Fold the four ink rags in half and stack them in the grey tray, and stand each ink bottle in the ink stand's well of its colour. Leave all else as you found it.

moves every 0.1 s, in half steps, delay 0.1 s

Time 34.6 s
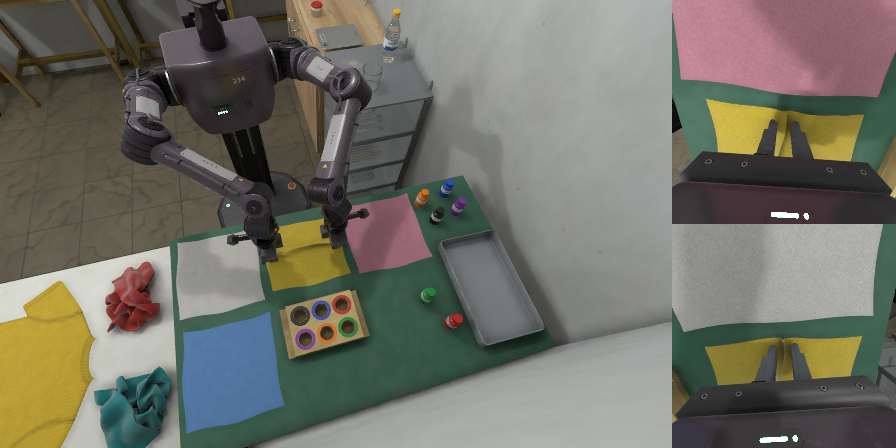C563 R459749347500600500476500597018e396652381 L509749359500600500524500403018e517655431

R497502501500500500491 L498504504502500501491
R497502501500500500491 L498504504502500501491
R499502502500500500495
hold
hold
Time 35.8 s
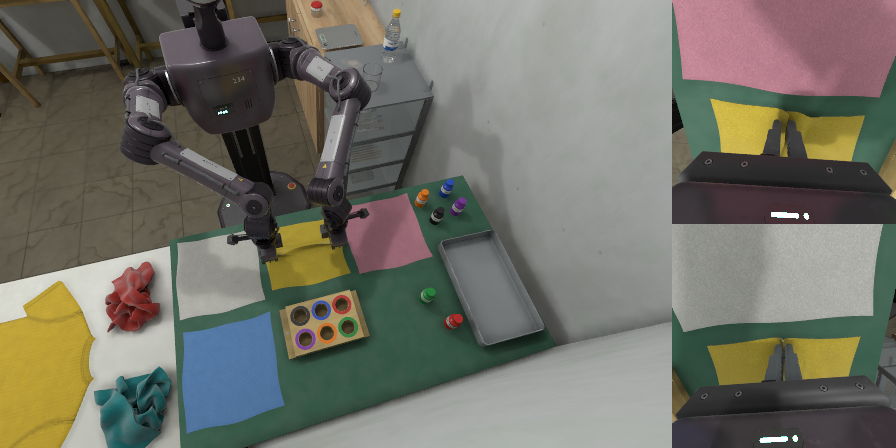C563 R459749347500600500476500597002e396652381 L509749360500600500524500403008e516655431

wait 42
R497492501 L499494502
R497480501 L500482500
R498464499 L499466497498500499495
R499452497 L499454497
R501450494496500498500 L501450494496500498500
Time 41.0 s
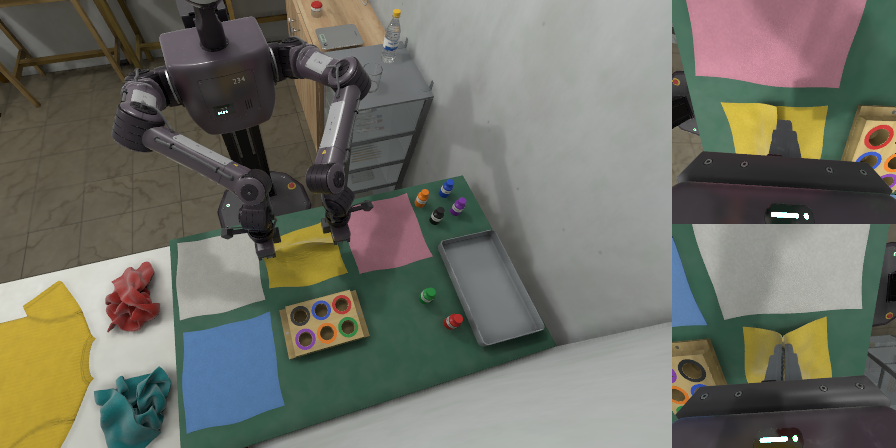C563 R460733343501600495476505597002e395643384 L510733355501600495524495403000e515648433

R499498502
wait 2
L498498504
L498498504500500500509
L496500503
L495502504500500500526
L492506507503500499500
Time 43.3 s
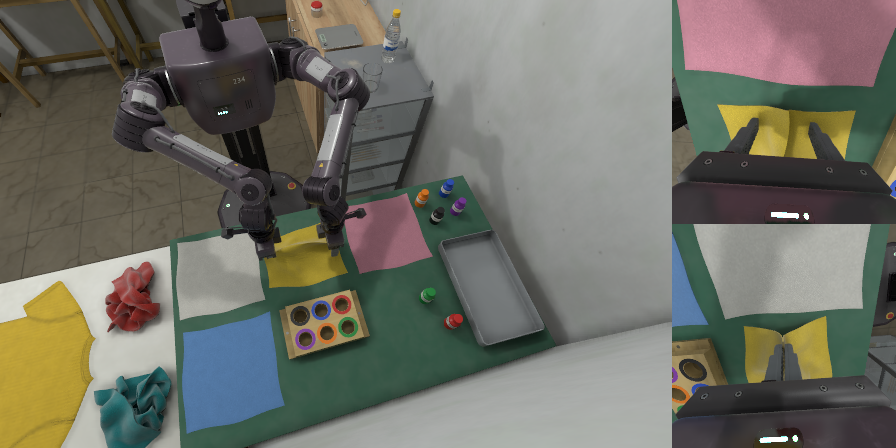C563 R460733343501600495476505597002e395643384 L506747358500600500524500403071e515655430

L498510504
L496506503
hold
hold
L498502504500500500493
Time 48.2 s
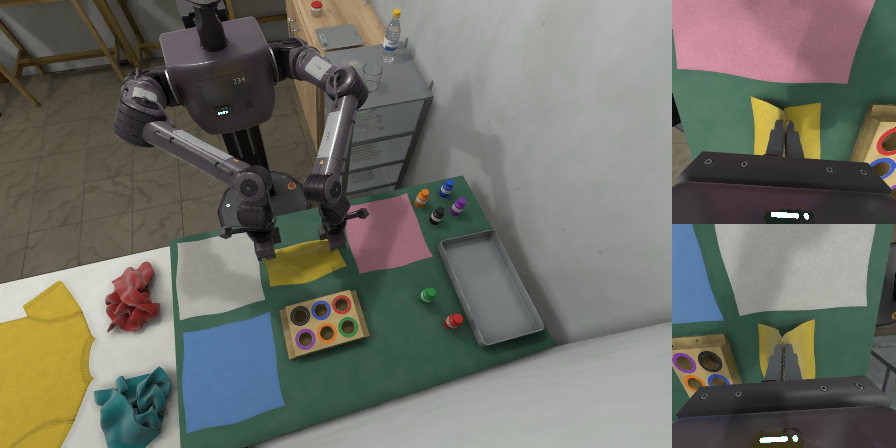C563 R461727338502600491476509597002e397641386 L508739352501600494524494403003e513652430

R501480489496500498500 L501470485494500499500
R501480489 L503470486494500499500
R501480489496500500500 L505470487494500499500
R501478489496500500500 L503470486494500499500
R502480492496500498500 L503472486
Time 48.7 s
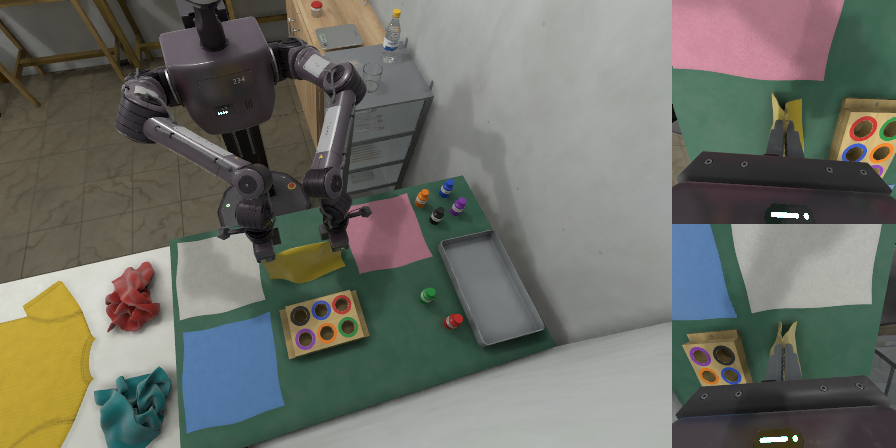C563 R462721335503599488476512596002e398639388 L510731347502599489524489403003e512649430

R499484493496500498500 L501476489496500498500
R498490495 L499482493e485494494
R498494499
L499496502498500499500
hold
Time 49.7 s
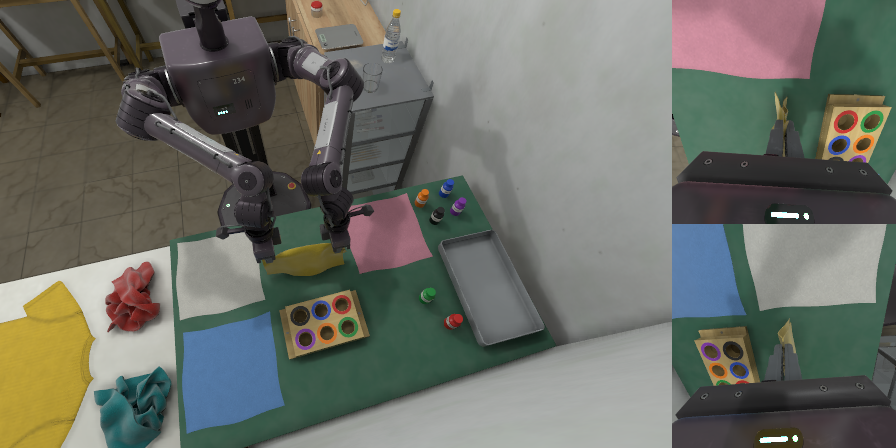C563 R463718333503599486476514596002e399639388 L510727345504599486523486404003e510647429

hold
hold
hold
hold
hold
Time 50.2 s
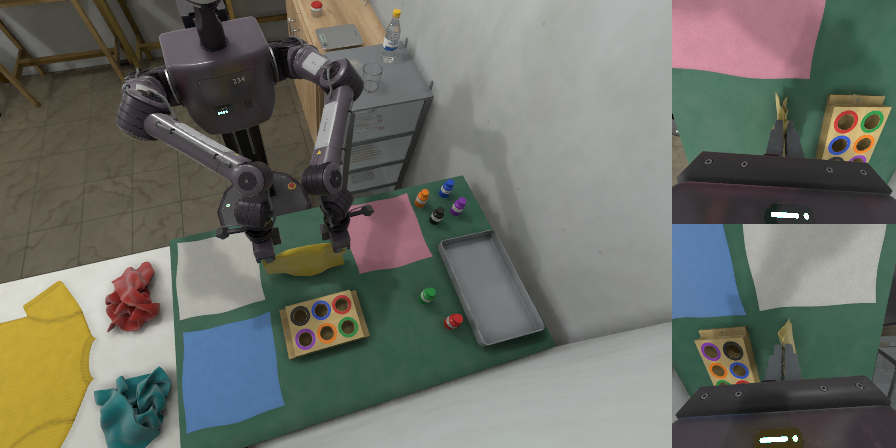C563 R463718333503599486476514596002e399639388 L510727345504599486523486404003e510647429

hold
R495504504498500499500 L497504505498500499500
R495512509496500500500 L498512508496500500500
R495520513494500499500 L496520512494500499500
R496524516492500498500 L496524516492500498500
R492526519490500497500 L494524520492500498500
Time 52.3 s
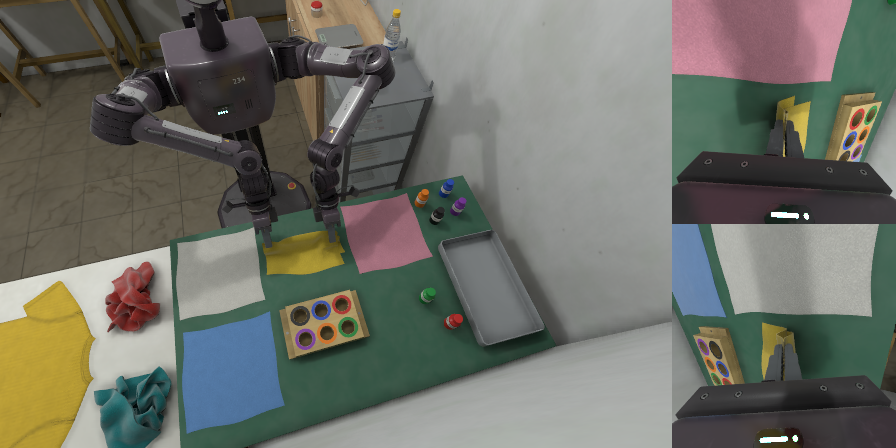C563 R457739353512586450480551583002e387639384 L507742359512586450520448417003e535652453

R491518525488500496500 L493510517488500498500
R491518525488500498500 L493508517488500498500
R491518525488500498500 L492508519488500496500
R492516523488500496500 L495508518488500496500e513520514
R494512520490500497500 L495506513490500497500e515526515
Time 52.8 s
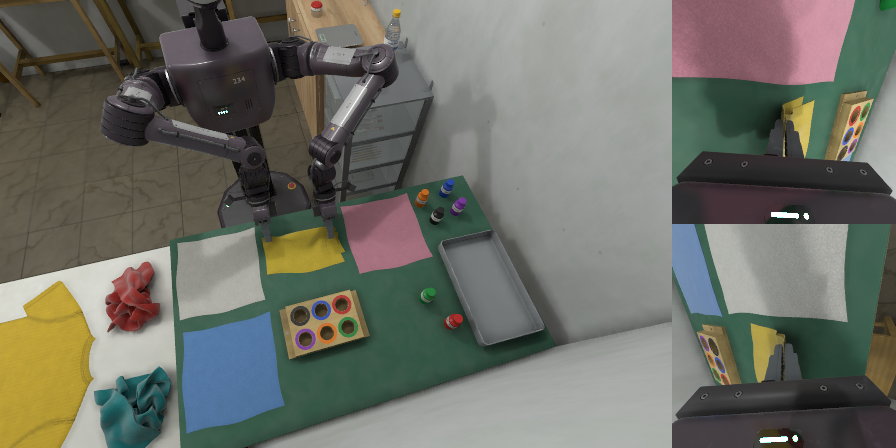C563 R456744360514579441481561577002e392640385 L505745364515579441519439423003e539656457

R494510515492500498500 L494504511494500499500e511522510
hold
R496500503
hold
hold
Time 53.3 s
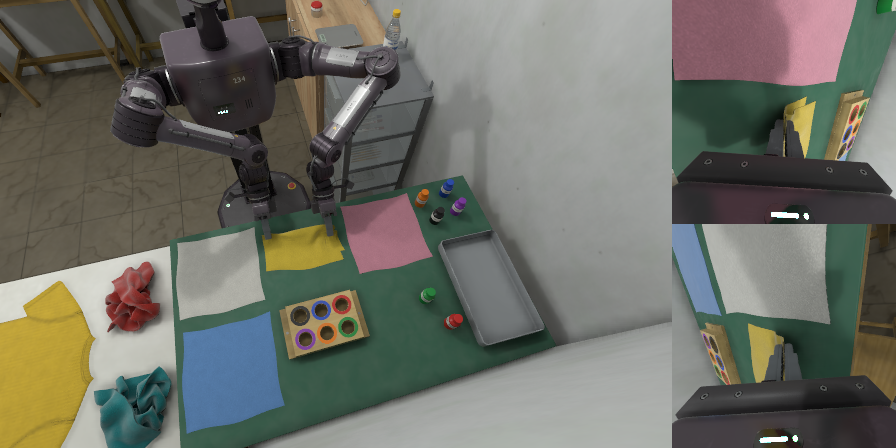C563 R455746362515577438482564574002e395641385 L505746366515577438519436425003e541659459

hold
hold
R498496499500500500526 L498496499498500499525
R500494496 L500494496
R500494496 L498492495
R497494496 L498492495
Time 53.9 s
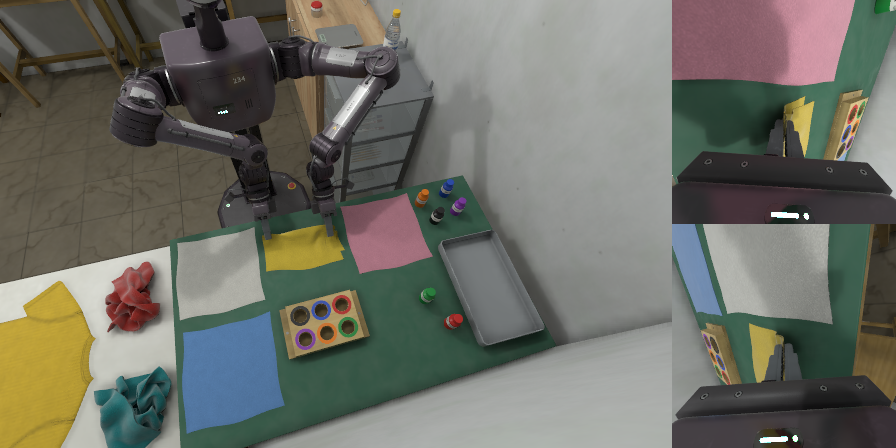C563 R456745361515577438482564574014e394641385 L505745365515576437518436426003e541658459

R497492496 L499492497
R498490499 L497490501
R497486510 L494484511
R493480521 L493480521
R491478527 L493480526
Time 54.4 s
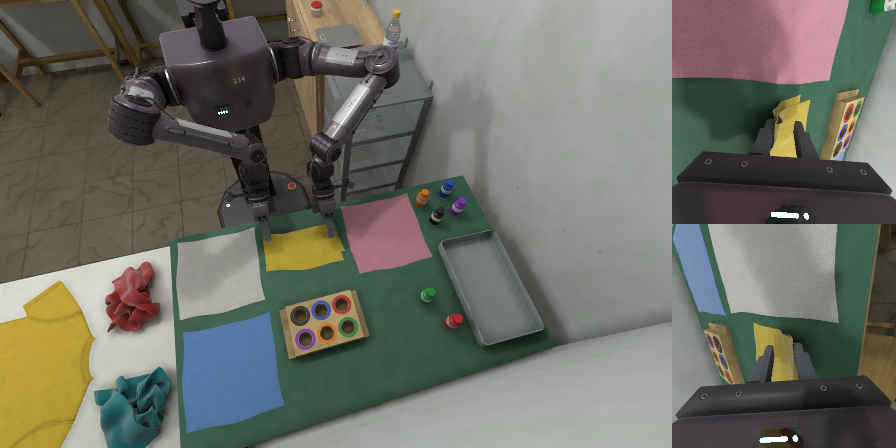C563 R455742362515577438482564574028e393639386 L505742365515576437518435426028e541657461

R491480527 L491480527
R492482528 L491480527
R491482525 L491480525
R491480525 L491480525
R491478527 L491478527
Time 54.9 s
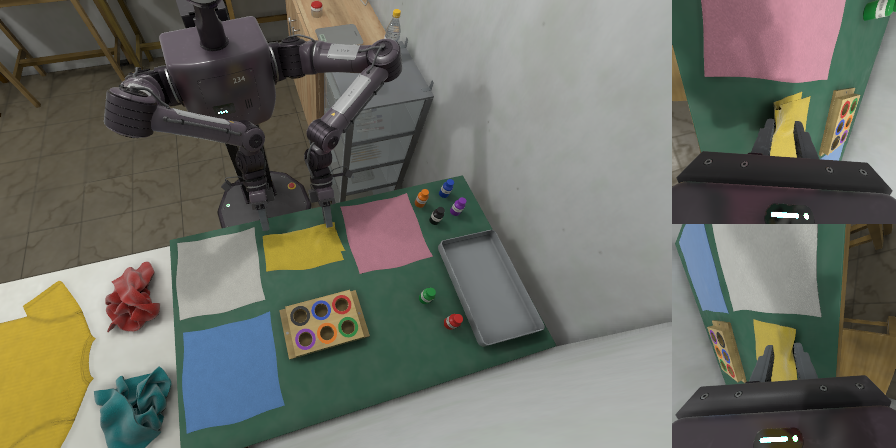C563 R454737369515577438482564574028e393635388 L504737372515576437518435426028e543656466

R492472523e497478514 L492472523
R493462517e493462526 L493460517
R495450509e486454531 L495450509
R495446504e478462525 L496446503
R497466501 L497464501
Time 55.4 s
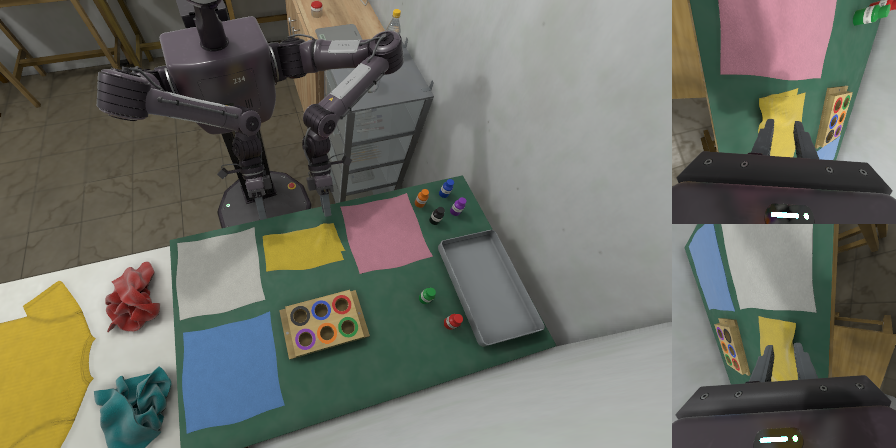C563 R453727373515576437482565574028e390625394 L503727377515576437518435426028e543652470

R497488501
hold
hold
L497498501
hold
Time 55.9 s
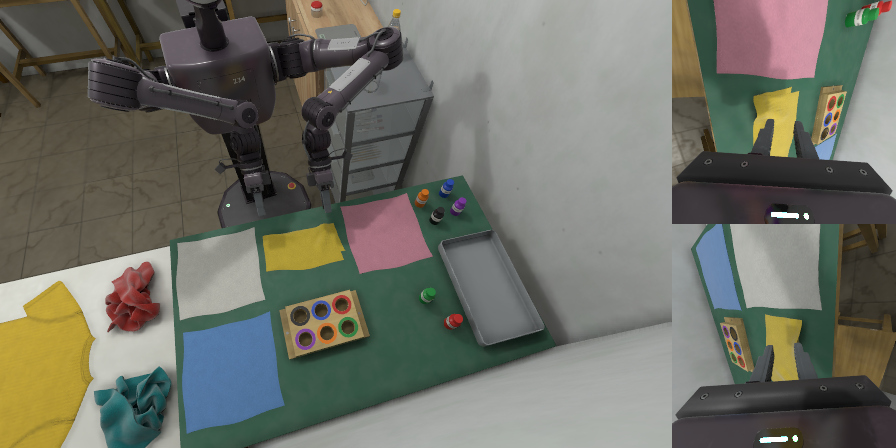C563 R453724373515577438482564574028e389625395 L503724377515576437518436426028e543651471

B501496498
R497500501 B504485491
B508470482
B512458475
B514450470
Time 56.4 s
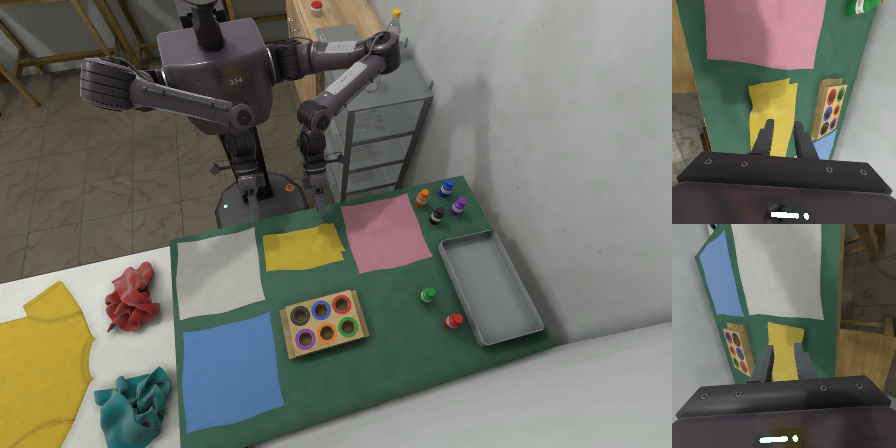C563 R442724367513576437484564575028e374625389 L492724369513576437516435425028e532651456

B514449469
B512454473
B509465479
B505480488
hold
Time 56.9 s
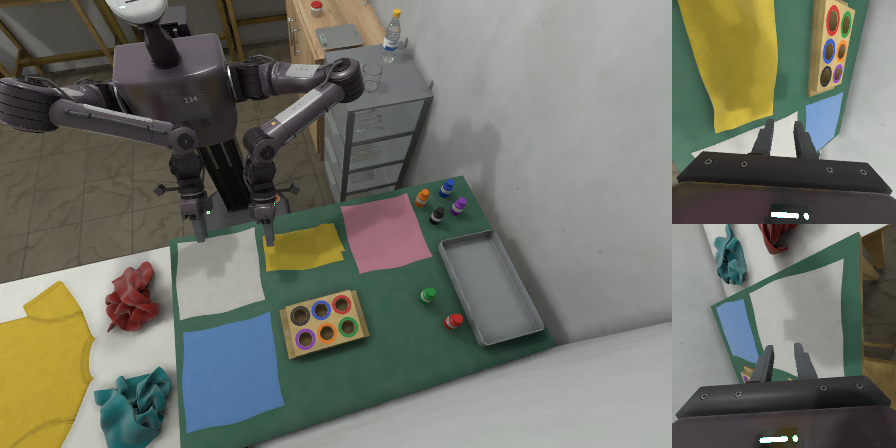C563 R408724350507577436492564576028e348625380 L457724346507577436508436424028e511651434

hold
hold
hold
hold
hold
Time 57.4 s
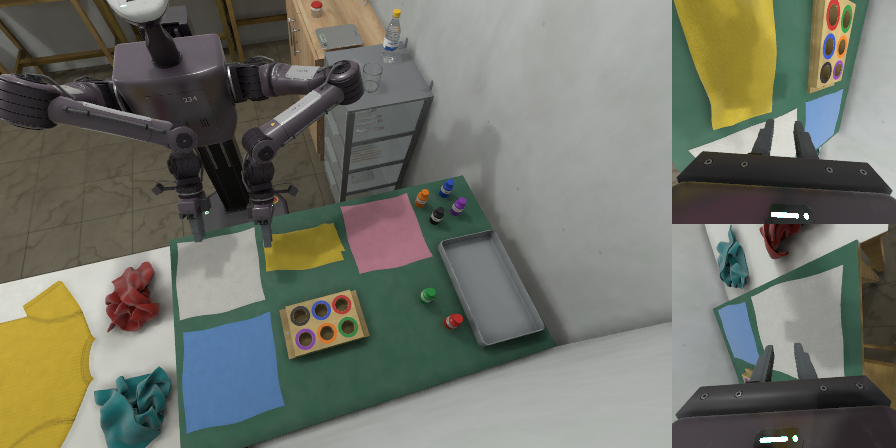C563 R409724350506577436492564576028e349625380 L459724347507576436508435424028e511651434

hold
hold
hold
hold
R492504494506498501500 L492504498506498501503
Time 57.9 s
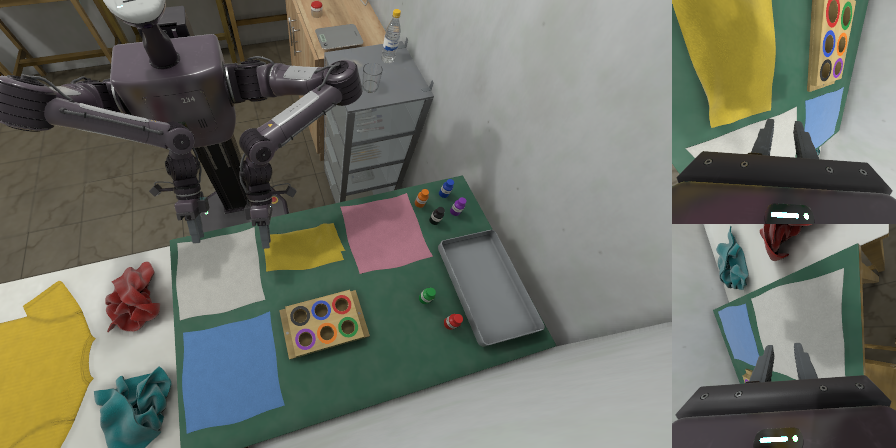C563 R409724350507577436492564576028e349625380 L459724347507576436508435424028e511651434

R485510485514498503506 L486510497514498503506
R476518476521496502500 L478516495521496502500
R475522471528494503510 L475520491528494503510
R473524470529494504500 L472522492529494504500
R475522471529494504508 L473524495529494506506
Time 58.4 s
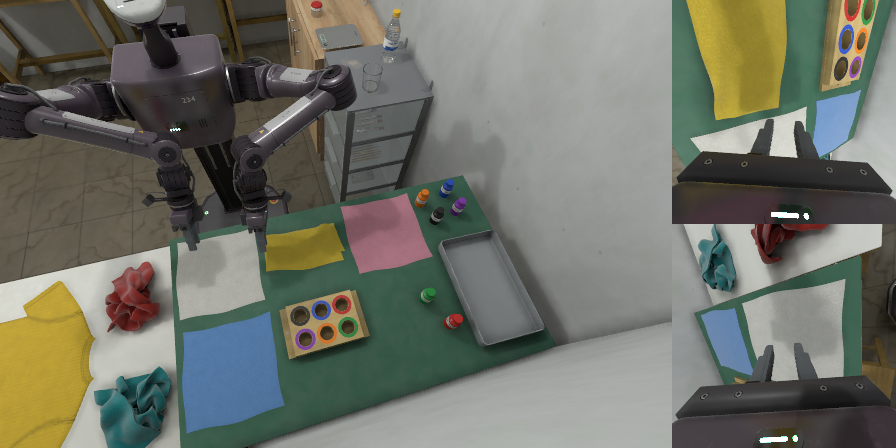C563 R404729344506587451487549586038e336629375 L454728345507587451513451414038e504648422

R476522472529494504500 L475522496529494506500
R475520471529494506504 L476520494531494505504
R473520470529494506500 L474520493531496505500
R473520470529496504504 L473520495529496506504e451502452
R474522473529496504500 L473520495529494506500e447502454
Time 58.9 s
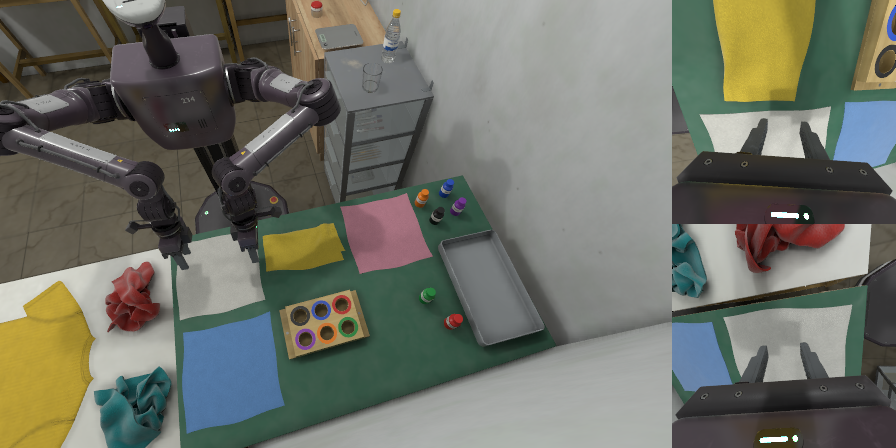C563 R397735335504598478481522596050e330636371 L447735343503598479519478404050e492649409

R475518474529494506500 L475520496529494504500e443504454
R480514478522494505500 L481516497523496503500e448504461
R488510485516498504500 L486508497514498503500e459498474
R493504496508500502500 L493504501508498502500
R497498501502500501503 L498498504502498501503
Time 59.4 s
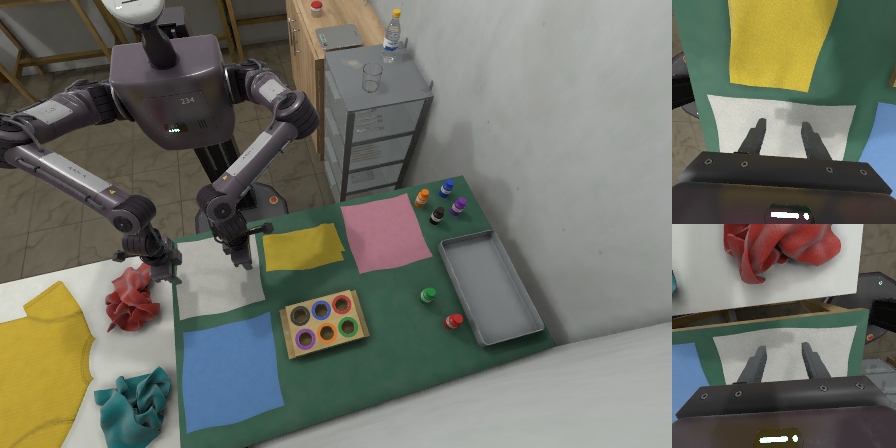C563 R392740329500600500477500597050e334640368 L442739341500600500523500403050e481649401

hold
L501498503
hold
R499500502
hold
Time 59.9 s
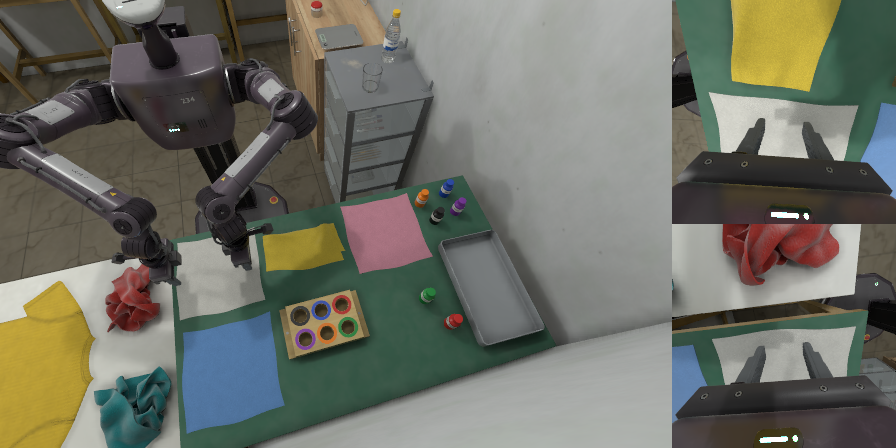C563 R392739329500600500477500597053e334640368 L442739341500600500524500403053e481649401

hold
hold
R501506503 L501506503
R504516502 L501516503
R505528503e507526488 L504528502
R505532503e504534484 L504532502
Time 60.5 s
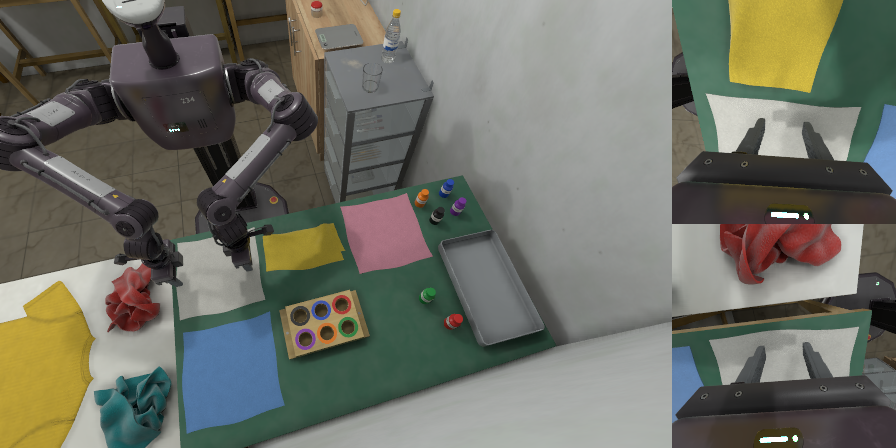C563 R393743329500600500477500597053e334642367 L442743341500600500524500403053e482650401

R504528502e503532486 L501526503
R504518502e503524490 L501518503
R501512503 L500514504
R498510504 L500510504
R498508504 L499506502
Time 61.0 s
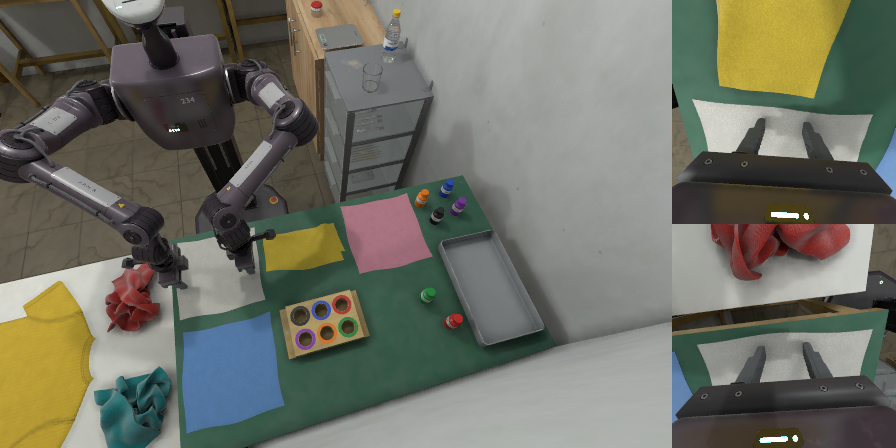C563 R393749329500600500477500597053e335648365 L443749341500600500524500403053e482653400

R499504502 L499504502
R499502502500500500497 L499502502500500500497
R499502502500500500496
R499502502500500500509
R499502502500500500496 L501502503500500500496
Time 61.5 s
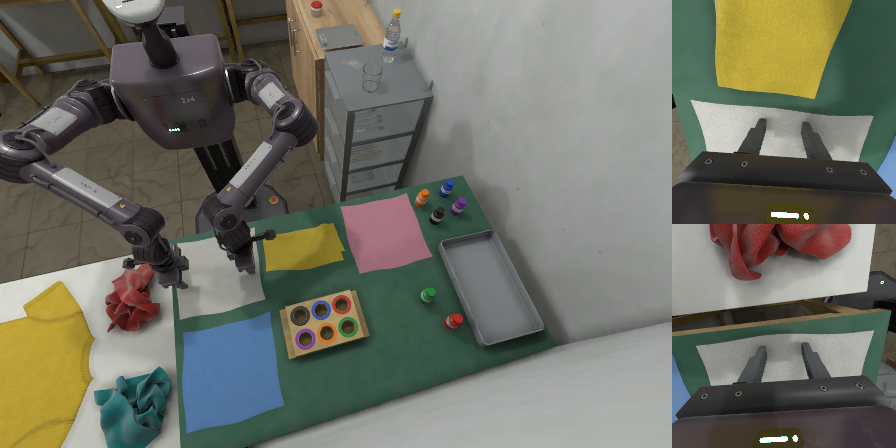C563 R393749329500600500477500597049e335648365 L443749341500600500524500403050e482654399

hold
hold
L501502503500500500497
R499502502500500500494 L501502503500500500493
hold
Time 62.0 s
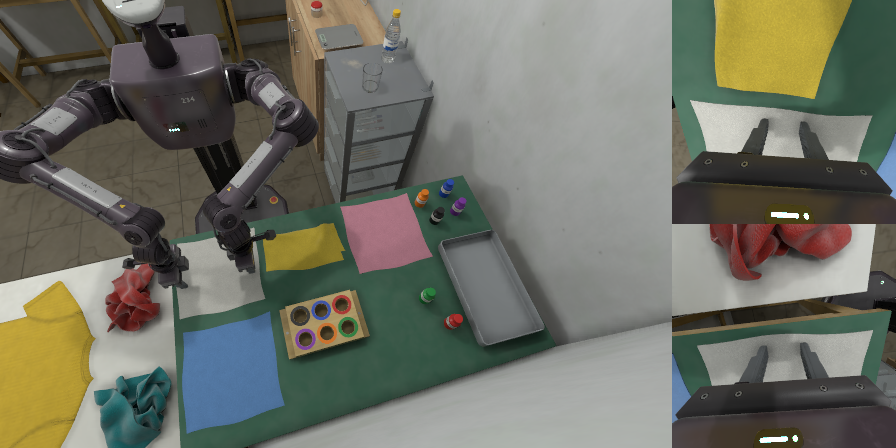C563 R393749329500600500477500597040e335648365 L443749341500600500524500403040e482654400

R499502502500500500493 L501502503500500500494
hold
R498502504500500500494 L501502503500500500493
hold
hold
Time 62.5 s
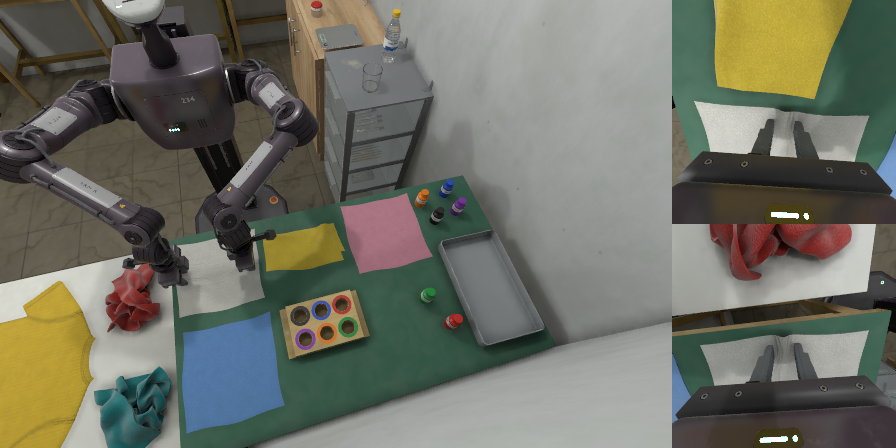C563 R393749329500600500477500597028e335648365 L443749341500600500524500403028e482654400

R499502502500500500494 L501502503501500498494
hold
R499500502
R499500502500500500493 L498502504500500500493
L498500504
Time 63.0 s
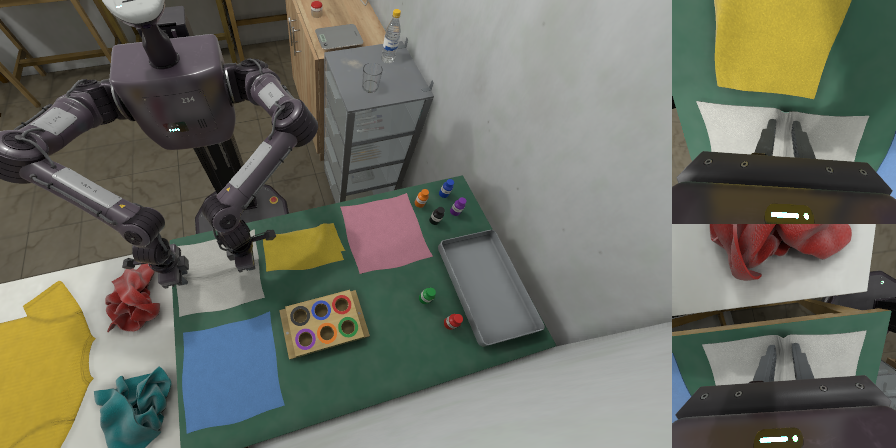C563 R393749329500600500477500597016e335648365 L443749341500600500524500403015e482654399

L500500504
hold
R499500502500500500492 L500500504502500501492
R499498502500500500492 L501500503502500501492
R500498504500500500495 L499500502500500500495
hold
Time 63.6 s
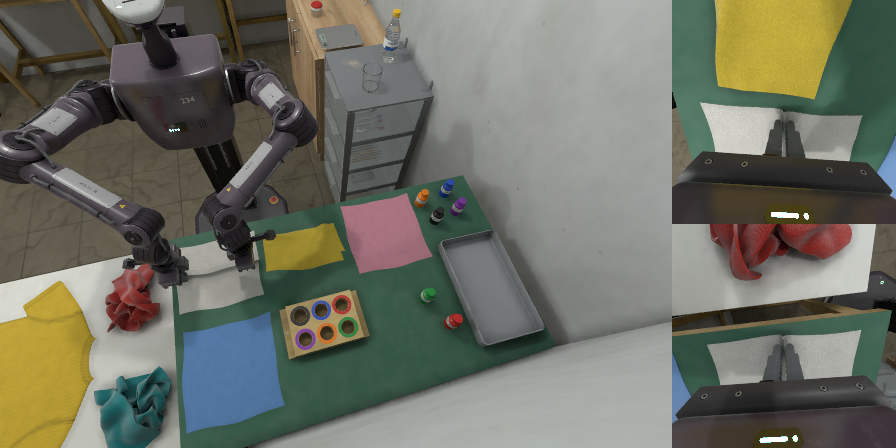C563 R393749329500600500477500597002e335648365 L443749341500600500524500403002e482654399

hold
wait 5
R500490500498500499500 L499490502
R498480499 L500480500498500499500
R499468497496500498500 L502468496496500500500
R500462496495500497500 L502460496494500499500
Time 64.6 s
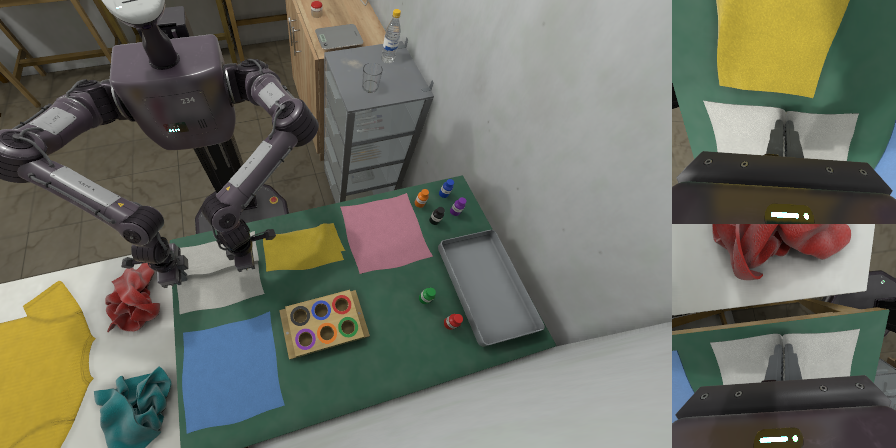C563 R393746329500600499477501597002e333646366 L443746341500600499524499403002e482652400

R502460492494500499500 L501458494494500499500
R503458490496500500500 L503460490495500497500
R504458488496500500500 L505460487495500497500
R502460488494500499500 L503460486494500499500e489478503
R502462488494500499500 L502460488
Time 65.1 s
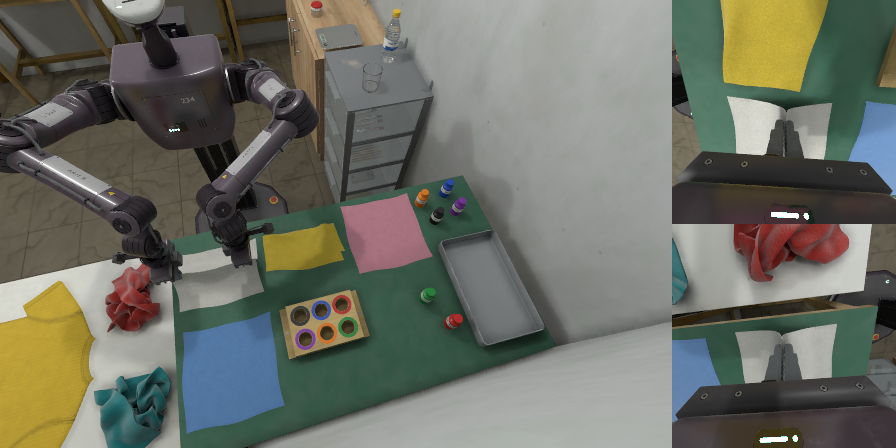C563 R394735325501600494477506597002e332640368 L444735337502600494524494403002e482646403

R502460488494500499500 L502460488496500498500
R503460486 L504460488495500497500
R505460487496500498500 L505460487494500499500e488478505
R504460488495500497500 L505460487494500499500e483470507
R502462488494500499500 L504462488494500499500e482474504
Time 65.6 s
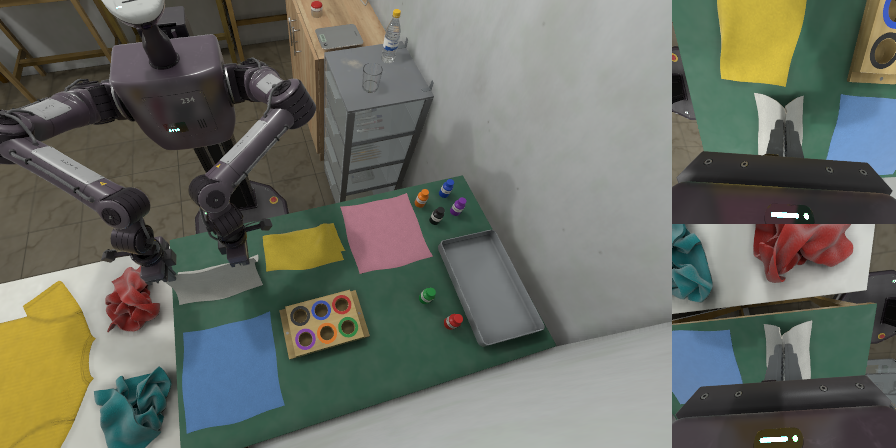C563 R395725321503599490477511597002e333636371 L445725333503599489524489403002e479639405

R501468489496500500500 L500468491
R501478494 L501478494496500498500
R501488498498500499500 L502488496
hold
R499506506496500498500 L499504506497500501500
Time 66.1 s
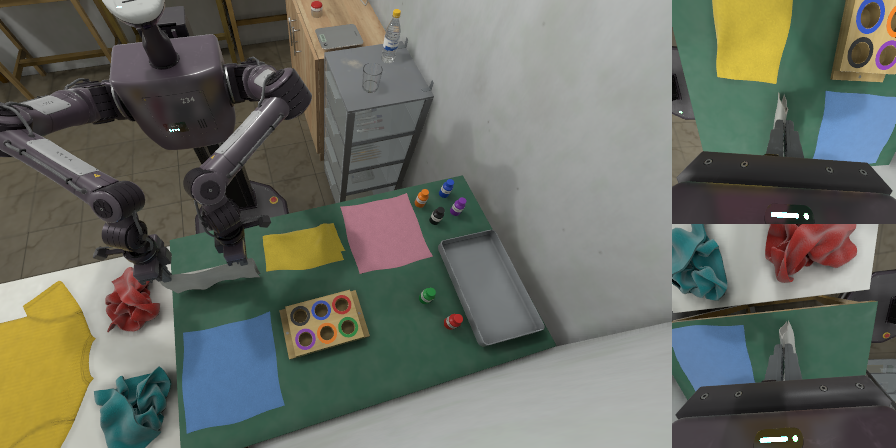C563 R396719319503599487477514596002e333634372 L445718331504599487523486404002e478637406

R498512508496500500500 L497512510496500500500
R496520512494500499500 L498520512494500499500
R496524516492500498500 L496526516492500498500
R494524520490500497500 L494526520492500498500
R495524522490500497500 L495524522490500497500
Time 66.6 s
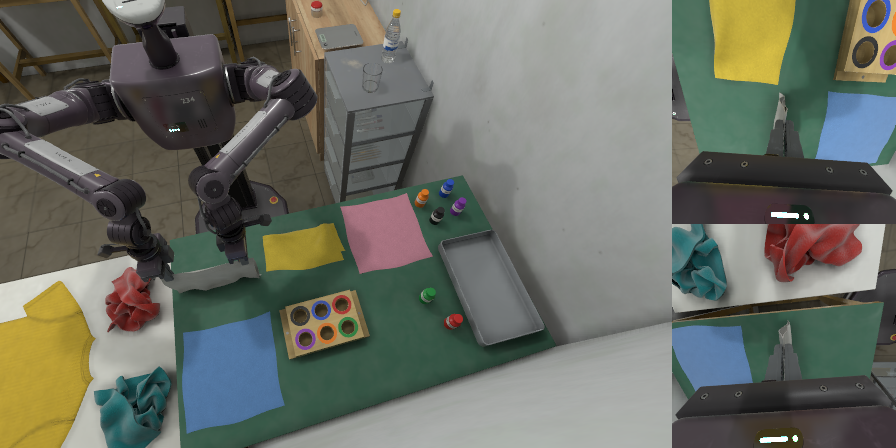C563 R395723321505598481477519595002e328636371 L444724333504598481523481405002e483639407

R495522522488500496500 L495520522488500496500
R494520524486500497500 L494518524486500497500e521516507
R493518526486500497500 L494518524486500497500
R493516526486498497500 L495518527486500497500
R494516524488500496500 L493516526487500495500
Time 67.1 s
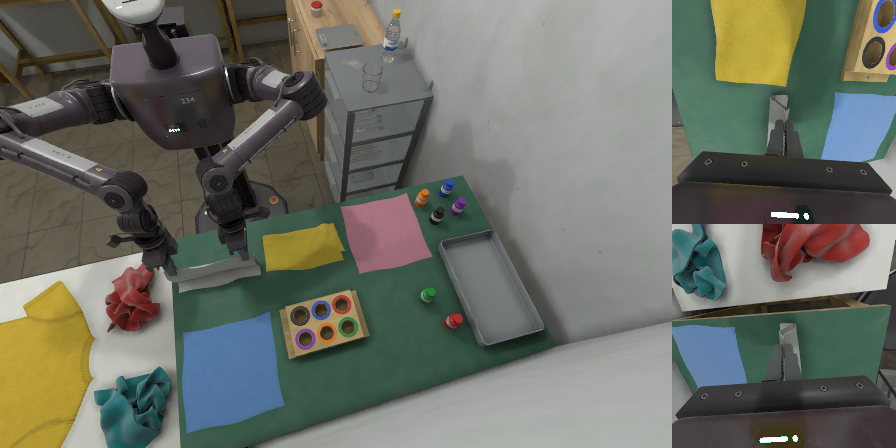C563 R394730327508595470478531592002e322637371 L443729339507595470522469408002e489641410

R493516526488500496500 L493516526488500496500
R493516526486500497500 L494518524488500498500
R494516524486500497500 L494518524486500497500
R493518526488500498500 L495516527487500495500
R493518526488500496500e503502499 L493516526488500496500
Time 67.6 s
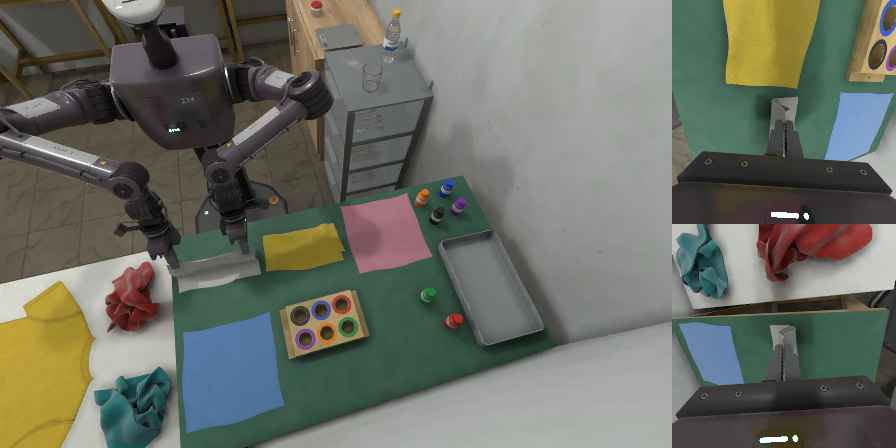C563 R392734334510590458479543588002e319638371 L442735346510590458521457412002e492643412

R493518526488500496500 L493516526488500498500
R494516524488500498500 L493518526488500498500
R493518526488500498500 L495518527488500496500
R493518526488500496500 L494518524488500496500
R493516526488500496500 L494516524488500496500e490504488
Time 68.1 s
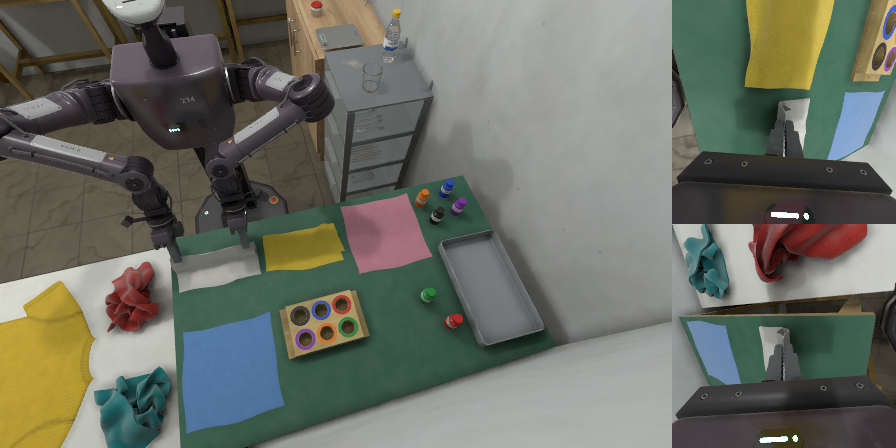C563 R391740340513585448480553582002e321639371 L440740353513585448520447418002e491645410

R494516524488500498500 L493516526488500496500e487502486
R494518524488500498500 L493518526488500498500
R494516524488500496500 L494516524488500498500
R495512522490500497500 L496514520490500497500
R496510516494500499500 L496508516495500497500
